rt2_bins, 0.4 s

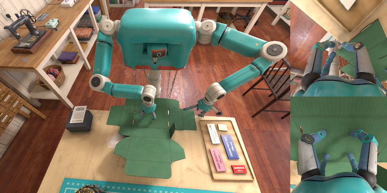R 379 -26 926, 0 -1 -100, 71 70 -1, 80, tips 0 -47 123, 46 0 123, 0 46 123, -46 0 123. L 352 292 935, 0 -10 -100, 100 0 0, 26, tips 0 20 123, 20 0 123, 0 -20 123, -97 0 108. Base. Camera 788 0 1683, -58 -6 -81, -7 100 -2

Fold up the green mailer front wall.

0 154 131 125 128 128 128 88 128 128 128 128 128 128 128 128 128 128 128 128 63 127 86 95 127 156 202 128 128 128 128 128 128 128 128 128 128 128 129 128 128 128
